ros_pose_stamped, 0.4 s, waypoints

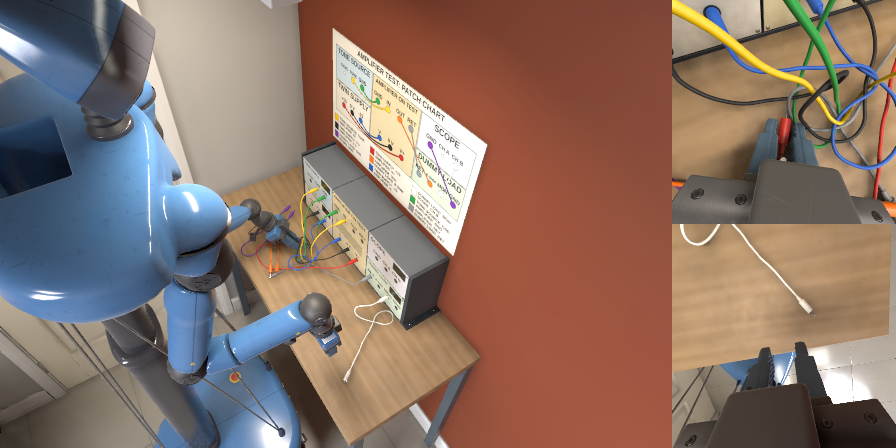R 313 -260 152, 14 0 -99, 0 -100 0, 26. L 453 214 19, 54 -36 -76, -56 -83 0, 18. Base. Camera 21 -781 1318, 35 57 -74, 85 -52 0
right_pose: {position: {x: 0.3134, y: -0.2601, z: 0.1516}, orientation: {x: -0.998, y: 0.002, z: -0.071, w: 0.001}}
right_gripper: {position: 0.0257}
left_pose: {position: {x: 0.4532, y: 0.2139, z: 0.0190}, orientation: {x: 0.899, y: -0.272, z: 0.329, w: 0.102}}
left_gripper: {position: 0.0175}
base: {forward: 0.0000, left: 0.0000, turn_left: 0.000}

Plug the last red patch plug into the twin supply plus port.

right_pose: {position: {x: 0.3134, y: -0.2601, z: 0.1517}, orientation: {x: -0.998, y: 0.002, z: -0.071, w: 0.001}}
left_pose: {position: {x: 0.4533, y: 0.2139, z: 0.0188}, orientation: {x: 0.899, y: -0.272, z: 0.328, w: 0.101}}
left_gripper: {position: 0.0000}
base: {forward: 0.0001, left: 0.0000, turn_left: 0.000}
